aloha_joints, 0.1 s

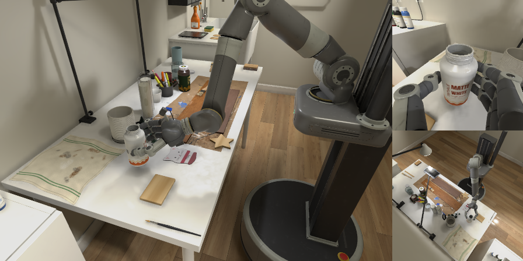R joints -17 49 19 116 29 -66 90, 680 365 114, 86 39 -34, 41 -91 -1, 66, tips 0 -45 176, 30 42 178, 0 44 178, -30 42 178. Torso joints 692. Camera 248 969 657, 27 -78 -56, -94 -33 -1
[-0.294, 0.857, 0.335, 2.032, 0.514, -1.156, 1.573, 0.43, 0.000, -0.045, 0.176, 0.030, 0.042, 0.178, 0.000, 0.044, 0.178, -0.030, 0.042, 0.178, 0.692]

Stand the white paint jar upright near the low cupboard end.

[-0.322, 0.911, 0.333, 1.976, 0.507, -1.168, 1.569, 0.34, 0.000, -0.014, 0.167, 0.030, 0.026, 0.175, 0.000, 0.025, 0.175, -0.030, 0.025, 0.175, 0.692]
